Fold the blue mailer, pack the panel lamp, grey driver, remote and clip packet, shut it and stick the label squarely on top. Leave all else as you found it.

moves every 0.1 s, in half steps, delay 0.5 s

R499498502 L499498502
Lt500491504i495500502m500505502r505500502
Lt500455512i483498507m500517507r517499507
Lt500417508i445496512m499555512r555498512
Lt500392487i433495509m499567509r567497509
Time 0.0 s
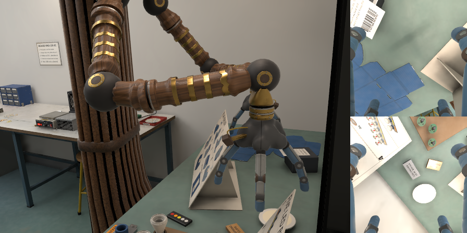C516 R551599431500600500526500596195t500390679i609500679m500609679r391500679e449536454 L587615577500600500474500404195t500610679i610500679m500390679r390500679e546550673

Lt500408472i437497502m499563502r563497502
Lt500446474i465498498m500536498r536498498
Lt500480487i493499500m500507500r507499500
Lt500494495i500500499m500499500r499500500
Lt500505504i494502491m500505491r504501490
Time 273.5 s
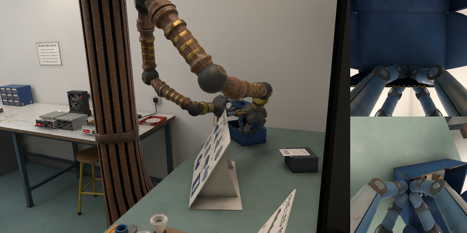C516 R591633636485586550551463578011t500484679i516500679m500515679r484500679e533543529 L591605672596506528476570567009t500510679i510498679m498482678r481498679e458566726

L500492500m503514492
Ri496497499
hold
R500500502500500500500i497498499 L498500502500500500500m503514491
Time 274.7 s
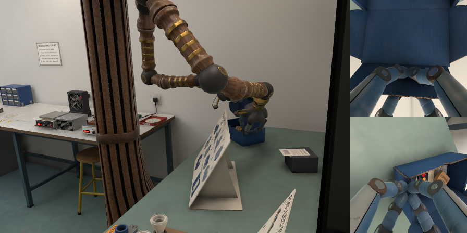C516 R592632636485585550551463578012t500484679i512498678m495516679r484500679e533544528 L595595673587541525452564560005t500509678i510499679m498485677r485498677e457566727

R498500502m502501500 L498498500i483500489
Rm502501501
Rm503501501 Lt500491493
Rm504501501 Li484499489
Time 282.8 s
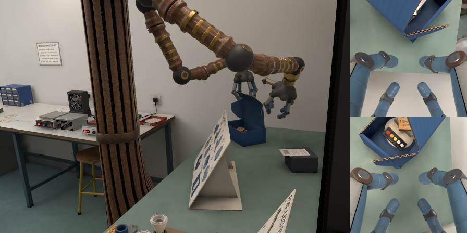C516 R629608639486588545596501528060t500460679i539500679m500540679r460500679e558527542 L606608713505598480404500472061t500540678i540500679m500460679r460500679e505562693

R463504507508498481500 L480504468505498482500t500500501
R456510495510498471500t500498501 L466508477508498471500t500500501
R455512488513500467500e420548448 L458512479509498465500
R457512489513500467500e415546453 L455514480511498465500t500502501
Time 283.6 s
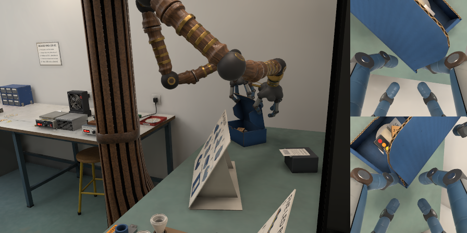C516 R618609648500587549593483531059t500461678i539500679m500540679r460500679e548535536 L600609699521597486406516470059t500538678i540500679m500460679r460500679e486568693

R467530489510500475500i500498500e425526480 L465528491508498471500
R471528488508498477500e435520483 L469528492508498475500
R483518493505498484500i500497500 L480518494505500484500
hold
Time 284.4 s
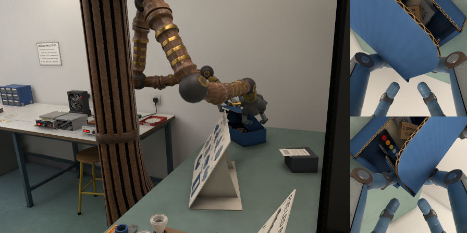C516 R604617643534571562576440527060t500460679i540501679m500540679r460500679e513551522 L586617694561579500424559473061t500540679i540500679m500460679r460500679e440568706

L496490520t500503500i502500500m500498500r497500500
Rt500501500i499497500 L491478537t500510499i508500500m500492500r492500500
R496500502 L479456536508508503500t500515499i513500500m500487500r486500500
L466440523518518505500t500511500i512500500m500488500r488500500
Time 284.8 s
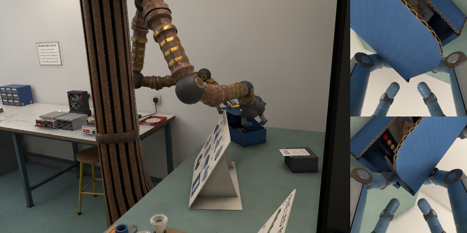C516 R604618643535569563574438527061t500459679i540500679m500540679r460500679e511551522 L585618694564577501426562474061t500540679i540500679m500460679r460500679e437567707

L460434505528524506500
L461438489534528507500
Ri498497500 L472442468536530505500
L484448451538530503500
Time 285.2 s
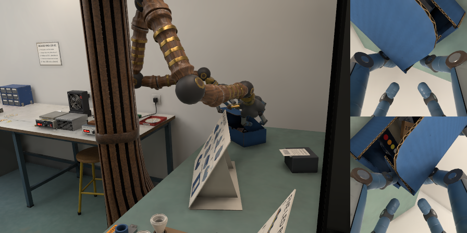C516 R604618643535570563574439527061t500459679i541500679m500540679r460500679e511551522 L585616697564577501426562474067t500544679i542500679m500458679r458500679e436567707

Rt500501499 L493462433540528505500
L500476418538524507500
L511488405533520509500
Ri498496499 L514500403529516508500
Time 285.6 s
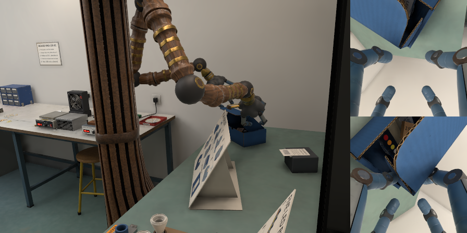C516 R603618643535570563574439526060t500460679i540500679m500540679r460500679e511551522 L577603699561579505421561499090t500555679i554500679m500446679r446500679e432565711

Rt500502500 L510516429520508506500
L501528460508502505500
L495534486502500502500
R500496500 L494536500e497498510
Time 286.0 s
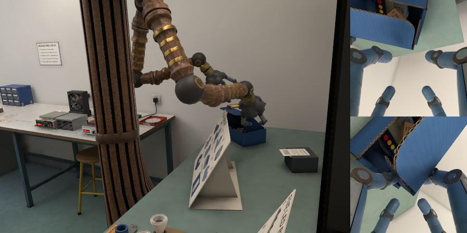C516 R603618643535570563574439527060t500460679i540500679m500540679r460500679e511551522 L575594686560579515422554532090t500555679i554500679m500446679r446500679e439567711

R509488485 L496522502
R522478472498502502500
R538470471495508512500i499500499 L498500502
R552468482490516523500t500499500i501503500
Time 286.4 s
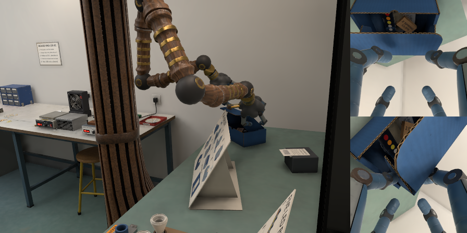C516 R604618643535569563574439526060t500460679i541500679m500540679r460500679e511551522 L578598670558579523422544545090t500555679i554500679m500446679r446500679e449569705

R555474494485522533500 L498500502
R550480506483526535500e588482549
R547486514481530535500e594474553
R545488518479532535500
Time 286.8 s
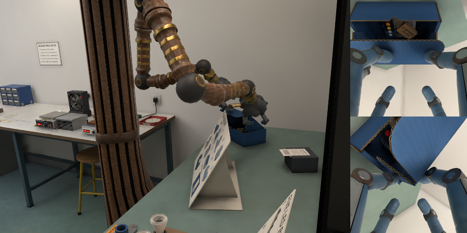C516 R606616639535570562575439526059t500461679i539497678m500540679r460500679e512549519 L577602670557579523422544546089t500555679i554500679m500446679r446500679e449569706

R540496527481532533500
R535502539482532529500e592456575
R528508552482532525500e590452583 Lt500501500
R525512562482534523500e577458598
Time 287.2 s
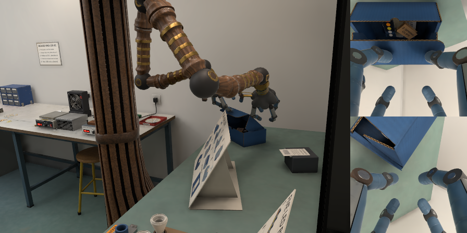C516 R617611637526582550590460519060t500460679i539500678m500540679r460500679e527546526 L577603670557579523422543546089t500555679i554500679m500446679r446500679e449569706

R515518569484532523500e560468609
R506524575486530519500e545472614 Lt500501500
R500530578489528517500e535472617
R492536582489524515500e525472622
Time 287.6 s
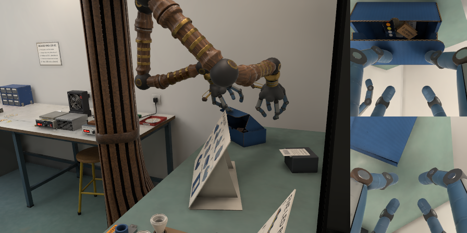C516 R626611642513593533599486499060t500460679i539500678m500540679r460500679e547538541 L577602670557579523422543545089t500555679i554500679m500446679r446500679e449569706

R488544579491520511500e515474621
R485556565496512506500e498486606
R486564545498504502500
R486568523
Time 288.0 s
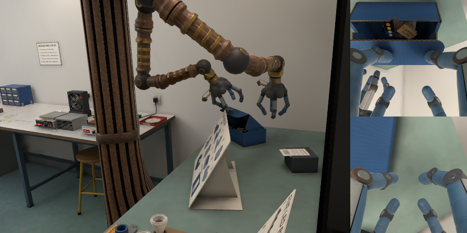C516 R630615656502598520597503475060t500460679i539500678m500540679r460500679e561530564 L577603670557579523422543545089t500554679i554500679m500446679r446500679e449569706

R491562507
R494538498 Lt500502500
R498510496
hold
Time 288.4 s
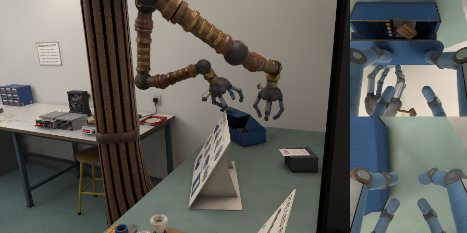C516 R629626673494599513591510461060t500460679i539500678m500540679r460500679e565525590 L577603670557579523422544545089t500554679i554500679m500446679r446500679e449569706

hold
hold
Lt500501501
R496496498 L496498498
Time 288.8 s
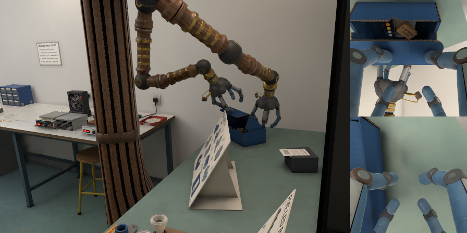C516 R626638676494599512591511461060t500460679i539500678m500540679r460500679e561526602 L577603670557579523422544545089t500554679i554500679m500446679r446500679e449569706

hold
hold
hold
R488498495 L494514496
R481498490 L492530495
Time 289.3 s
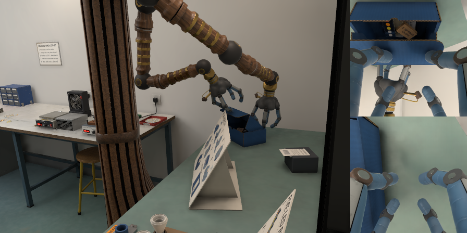C516 R627638676494599513591510461060t500460679i539500678m500540679r460500679e561526601 L577603670557579523422544545090t500555678i554500679m500446679r446500679e449569706

R479498488 L496536498498500504500
R481496490 L504536500495502510500
R487498493 L512534503495502512500
L516534505495500514500
L517534507493500515500t500499500
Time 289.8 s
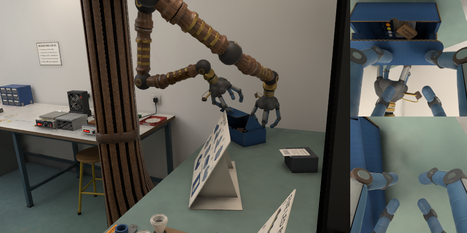C516 R626638676494599513591510461060t500460679i539500678m500540679r460500679e561527600 L576604670557579523422543545090t500555679i554500679m500446679r446500679e448569707

Rr497498501 L521532510493498515500i502500500
Rr496498502 L525526512495498516500i501499500
L527522510495500516500
L514526505497500514500i500497501
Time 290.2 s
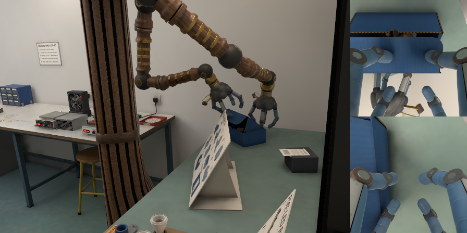C516 R623638674495599513592510461060t500460679i539500678m500540679r462501678e560530594 L577612670553583520420540545090t500556679i554500679m500446679r446500679e450569706

Rr496497501 L498532500497498508500i499497501
L484530497500498500500t500500499i498497500
Rr496496501 L478522494
L481514492497500510500i497497500
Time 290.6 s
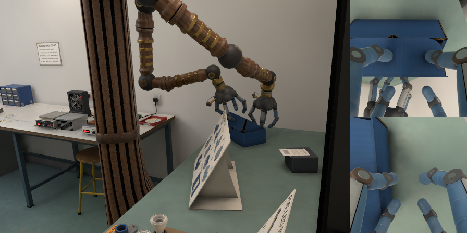C516 R623638674494599512592510461060t500460679i539500678m500540679r462501678e560529594 L581618672542589516416532543090t500555679i556502678m500446679r446500679e456570701

Rr497497500 L485508493492500521500i496497500r501503500
L490504495493500517500m502501500
Li499501499m503501500r502504499
Rr500501500 Lr503504499
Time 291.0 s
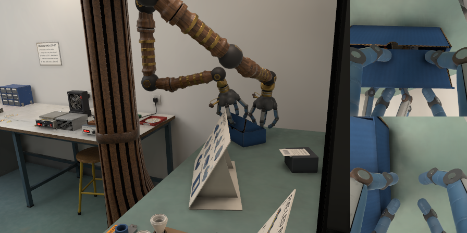C516 R623638674494599512592510461060t500460679i539500678m500540679r461501679e560529594 L581625672536592514413527542090t500555679i557501679m500446679r445499679e459570699

Rr502502500 Lt500500501i501502500r503505500
Lm503501500r503504500
L496500498500500502500r503504500
Lr504504500
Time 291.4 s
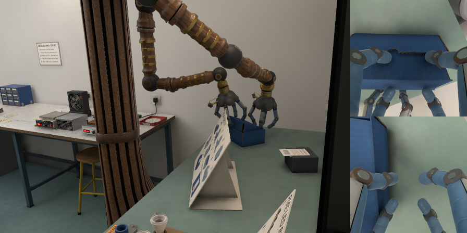C516 R622638674494599513592510461060t500460679i539500678m500540679r458498679e560530594 L579627671527596511411521541091t500555678i554498679m498444679r443498679e461570698

L496502500
L492510497498500506500
L488518495495500512500
L488522495495500514500
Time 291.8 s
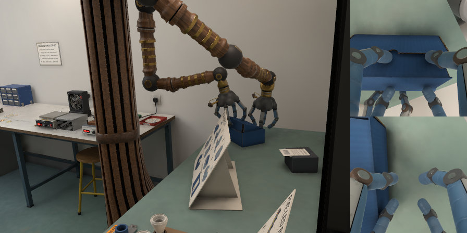C516 R622638674494599513591510461060t500460679i539500678m500540679r459499679e560530594 L578627671527596510411520541091t500555679i554500679m500445679r444499679e461570698

L490522495495500512500m499501501
L490524495r502501500
L494524498498500504500m499500500r502500499
L496516500
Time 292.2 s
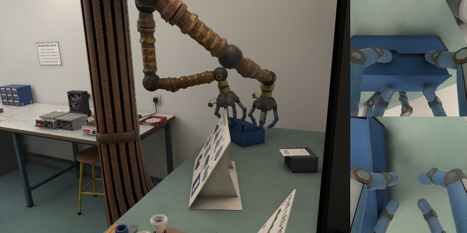C516 R623638674494599513591510461060t500460679i539500678m500540679r460500679e560530594 L578628671525596510411519541090t500555679i555500679m501445679r445501679e462570697

R498498500 Lr500498500
Lm500501500r500497501
hold
Lr499497501
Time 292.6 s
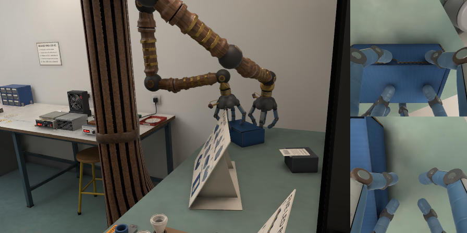C516 R623638674494599513591510461060t500460679i539500678m500540679r460500679e560530594 L576633670518598507410513541090t500555679i555500679m500445679r447502679e464570696

hold
Rt500502500i499500501m500498500r503500500 L496506500t500497500i497500500m500502501r501497501
Rt500505500i496500501m500495500r506500500 L494486500t500491500i492500500m500507501r506498501
Rt500505500m500495500 L494462496498500502500t500487500i488500500m500512500r511498501
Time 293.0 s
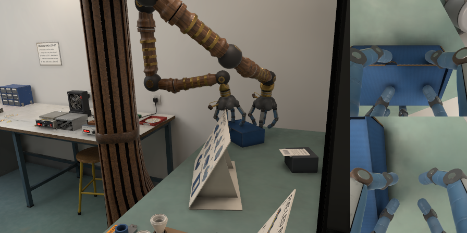C516 R622638675494599513591510461060t500460679i539500678m500540679r460500679e560530594 L576634670518598507410514541091t500555679i555500679m500444679r446502678e464570696

Rt500505500i494500500m500495500r506500500 L498440480494492494500t500487500i487500500m500513500r512500500
Rt500502500i496500499m500497499r504500499 L501436462491482485500t500487500i487500500m500513500r512500500
Rt500505498i492500497m500493497r508500497 L508448448486476477500t500487500i487500500m500513500r513500500
R496494498t500501500i498500500m500499500r502500500 L515462437482472471500t500488500i487500500m500513500r512500500
R504480500t500503499i495500499m500496499r505500499 L519474433476470468500t500494499i494500499m500512499r511500499
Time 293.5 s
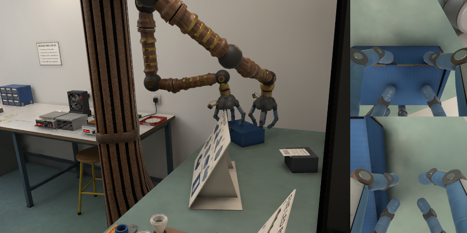C516 R623638675494599513591510461054t500463679i538500679m500537679r463500679e560530594 L575632669517598507410513541082t500549679i550500679m500448679r449500679e464571696

R514462503t500504498i493500497m500494498r507500497 L523482434472472468500t500496499i494500499m500506499r506500499
R514450501500496498500t500500501i501500501m500500501r498500501 L531488436470474468500t500497499
R506446498498488498500e519480483 L537490439468476469500t500494498i492500497m500506497r506500497
R502450496496474496500m500504502 L541492441462480471500t500501500i499500500m500501500r501500500
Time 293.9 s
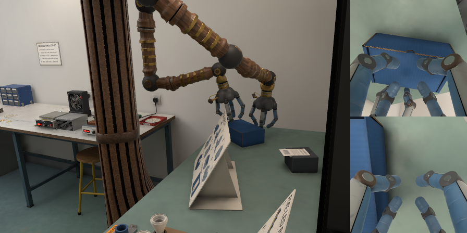C516 R623638675494599513591510461046t500467679i532500678m500533678r469500678e560530594 L576621662527596502408525529053t500534679i537500679m500462679r462500679e461570697

R500456498494460494500 L545494443460484473500t500497499i494500498m500507498r506500498
R498466498492452493500 L549496442458486477500t500503502i502500502m500498502r498500502
R498474498492450493500 L553496438456490479500t500499500i499500500m500501500r501500500
R496480500494450494500 L553502434453494484500t500502501i503500502m500497502r498500502
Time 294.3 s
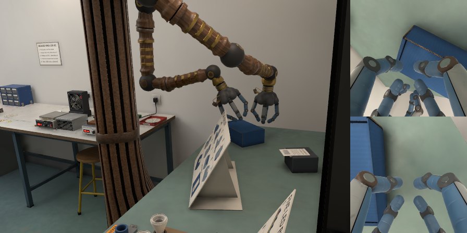C516 R625630675495599513592509463039t500470678i528500678m500529677r473500677e562528592 L584616646551586492414551498035t500526678i528500679m500472678r472500678e457570699

R496486500496452496500e512480507 L550508428451500490500i502500501r499500501
R494490498498452498500 L546518427452504494500
R494490498498454498500 L543526431454506500500t500501500
R492492497496454498500 L541534431460508501500
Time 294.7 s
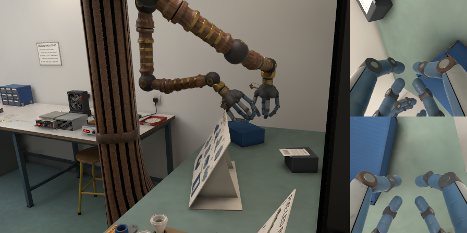C516 R625621674497600507600503493043t500468679i531500679m500532679r469500679e566524589 L595614632567570476426560470030t500525678i524500678m500475678r475500678e456570699

R490494497496452498500 L538540425470508498500
R488494497498452498500 L526540426482506495500
R488494495498452498500e508488497 L511534431493502491500
R488494495498450500500e510484501 L497528434499500490500
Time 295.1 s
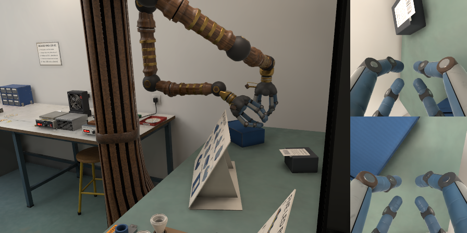C516 R625619674499600504597500525044t500468679i531500679m500532679r469500679e568521589 L605616618571556457429552452033t500526679i526500679m500474679r474500679e462571695

R488494495498450500500 L487526435501500492500
R484496495498452500500 L487518455500500494500
R484498495498452500500 L491508481
R488498497500466500500
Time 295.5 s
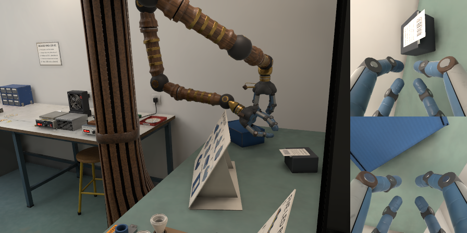C516 R624618674500600502581499558044t500468679i531500679m500532679r469500679e569520588 L613624602568544442427540445034t500527679i526500679m500473679r473500679e474570689

R494498500500486500500 L498498500
hold
hold
hold
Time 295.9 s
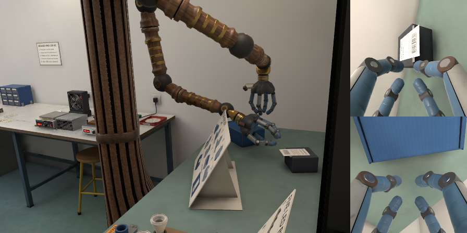C516 R621617673500600500550500587044t500468679i531500679m500532679r469500679e570518586 L612630589571539442430545444034t500527679i526500679m500473679r473500679e479569684

hold
hold
hold
hold
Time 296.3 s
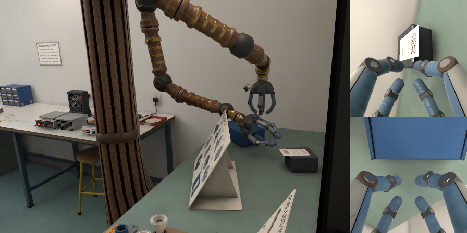C516 R620617672500600500540500592044t500468679i531500679m500532679r469500679e571518585 L612630589571539441430544445034t500527679i526500679m500473679r473500679e479569684

hold
Le512498505
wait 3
Le512500507
hold
hold
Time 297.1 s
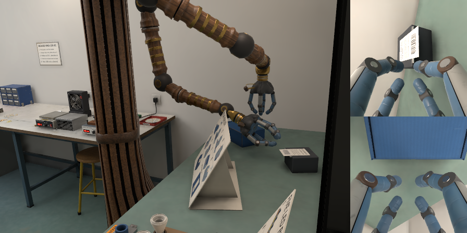C516 R620617672500600500540500592044t500468679i531500679m500532679r469500679e571517585 L612630588571539441430545445034t500527679i526500679m500473679r473500679e479569684

hold
Le512498505
hold
L500500500500500498500
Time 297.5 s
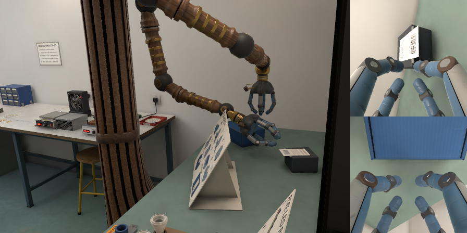C516 R620617672500600500540500592044t500468679i531500679m500532679r469500679e571518585 L612630589571539441430545445034t500527679i526500679m500473679r473500679e480569685

L495516490499502488500
L497532488498500474500
L497536484498500472500
L498528476500500480500e548488480
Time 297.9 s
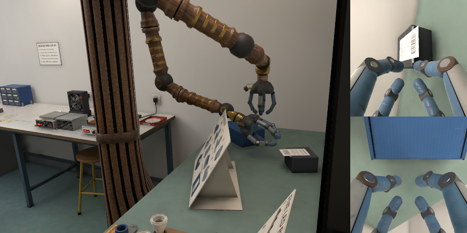C516 R620617672500600500540500592044t500468679i531500679m500532679r469500679e571517585 L612630589571539441430545445034t500527679i526500679m500473679r473500679e480569686

L497516466499500488500e533490466
L493506459e527490466
L497500466500500498500
L498500470
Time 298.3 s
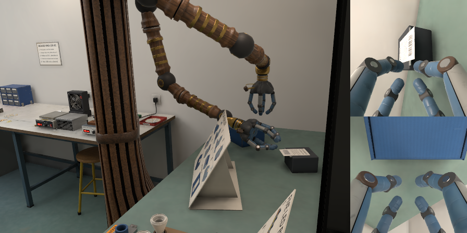C516 R620617672500600500540500592044t500468679i531500679m500532679r469500679e571517585 L612633587574532441434551445034t500527679i526500679m500473679r474500679e484568687

L502500472
L502498474
L502498474
L504498474
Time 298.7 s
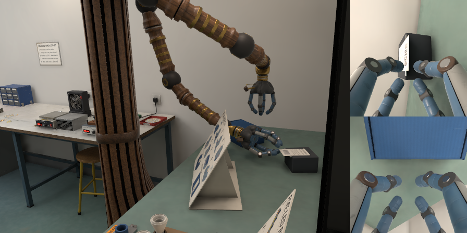C516 R620617672500600500540500592044t500468679i531500679m500532679r469500679e571518585 L612637580577523441440557444034t500527679i526500679m500473679r473500679e491566682

L504498476
L506496478
L501498486
hold
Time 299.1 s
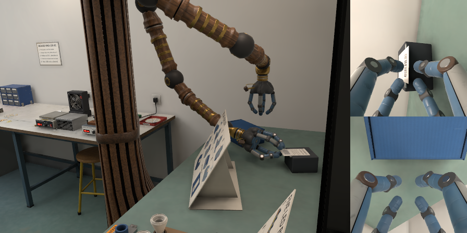C516 R620617672500600500540500592044t500468679i531500679m500532679r469500679e571518585 L613638574577523441440557444034t500527679i526500679m500473679r473500679e495564677

L496498500
hold
hold
hold
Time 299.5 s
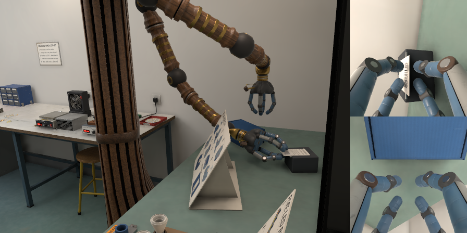C516 R620617672500600500540500592044t500468679i531500679m500532679r469500679e571518585 L614638569577523441440557444034t500527679i526500679m500473679r473500679e499562672

L498498502
L498496504
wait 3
Lt500495500i495500500m500506500r505500500
hold
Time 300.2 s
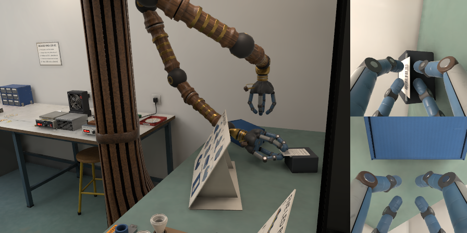C516 R620617672500600500540500592044t500468679i531500679m500532679r469500679e571518585 L614638568577523441440557444034t500527679i526500679m500473679r473500679e500562671

Lt500495500i494500499m500506499r506500499
Lt500495500i494500499m500507499r506500499
Lt500495500i495500500r505500500
Lt500495500i496500500m500505500r504500500
Lt500495500i495500500m500505500r505500500
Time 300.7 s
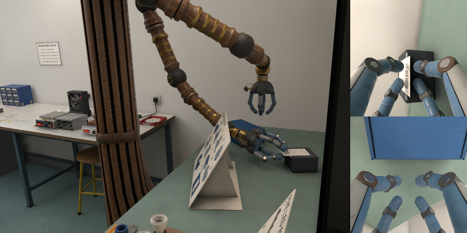C516 R620617672500600500540500592044t500468679i531500679m500532679r469500679e571518585 L614637568577523441440557444032t500526679i526500679m500474679r474500679e499562672

Lt500495500i495500500m500505500r505500500
Lt500495500i495500500m500501500r505500500
Lt500501500i495500500r505500500
Li494500500r505500500
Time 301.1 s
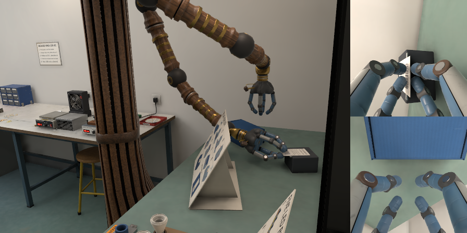C516 R620617672500600500540500592044t500468679i531500679m500532679r469500679e571518585 L614637568577523441440557444017t500519679i519500679m500482679r481500679e499562672

Li499500499m499500499r506500499
Lt500498499i498500499m499502499r502500499
Lt500493497i493500496m499508497r507499496
Lt500490495i487500493m499513494r512500493
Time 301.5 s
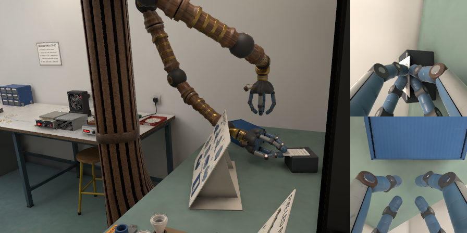C516 R620617672500600500540500592044t500468679i531500679m500532679r469500679e571518585 L614637568577523441440557444009t500514680i514500679m501485680r486500679e499562672

Lm500512494
Lt500492496i489501494
Lr511501493
L494494502m499510494
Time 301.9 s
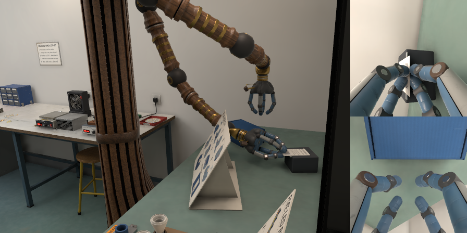C516 R620617672500600500540500592044t500468679i531500679m500532679r469500679e571518585 L614637568577523441440557444012t500516679i512500679m501485679r489500680e499562672

L488486501
L484478503i488501493m500511494r512500493
L484472505i490501494m500510495r511500494
L488466505
